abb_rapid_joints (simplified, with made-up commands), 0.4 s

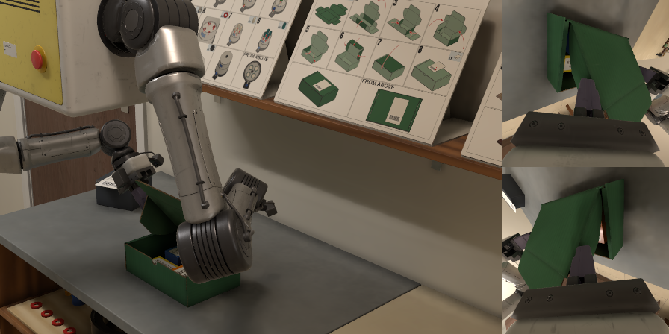R joints -14 35 -32 121 49 -61 39, 249 -115 152, 6 63 -77, -6 -77 -64, 0. L joints -22 18 -14 121 46 -77 23, 251 121 153, 6 -63 -77, 6 -77 63, 0. Torso joints 557. Base. Camera -735 -1294 855, 64 69 -34, 74 -68 1
T_ROB_R: MoveAbsJ [-13.8,34.6,-32.0,120.8,49.3,-61.4,38.7], v10, fine, tool0;
T_ROB_R: g_MoveTo 0.0;
T_ROB_L: MoveAbsJ [-22.1,18.1,-14.3,121.0,46.2,-77.0,23.4], v10, fine, tool0;
T_ROB_L: g_MoveTo 0.0;
Set_torso [557.0];
Set_base [0.0,0.0,0.0];

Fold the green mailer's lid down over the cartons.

T_ROB_R: MoveAbsJ [-17.4,33.1,-33.1,116.2,48.2,-56.4,34.0], v150, fine, tool0;
T_ROB_L: MoveAbsJ [-25.4,17.7,-15.6,116.4,45.7,-70.9,18.7], v150, fine, tool0;
T_ROB_L: g_MoveTo 0.3;
Set_base [-0.1,0.0,0.0];
